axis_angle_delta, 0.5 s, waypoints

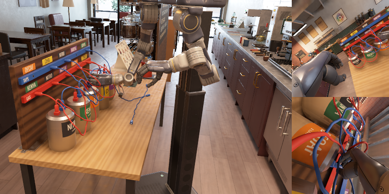R 426 -296 231, 69 -72 -6, 72 68 11, 10, tips 14 37 124, 21 62 127, 2 62 126, -13 57 122, -28 56 109. L 289 269 399, 37 -30 -88, -78 41 -47, 26, tips 15 -26 124, 21 -67 125, 4 -67 125, -12 -68 122, -28 -69 109. Base. Camera 670 1192 734, -36 -85 -37, -93 37 4

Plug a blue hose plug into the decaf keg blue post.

right position: 0.0 0.0 0.0; rotation: -0.87 0.49 -0.03 0.6; gripper: 2.9; thumb: 0.1 -1.1 0.0; index: 0.0 0.6 -0.2; middle: 0.2 0.7 -0.1; ring: 0.0 1.2 -0.1; little: 0.0 1.4 0.0
left position: 0.0 0.0 0.0; gripper: 2.7; thumb: 0.0 0.0 0.0; index: 0.0 -0.1 0.0; middle: 0.0 0.0 0.0; ring: 0.0 0.0 0.0; little: 0.0 0.0 0.0
base: 0.0 0.0 0.0
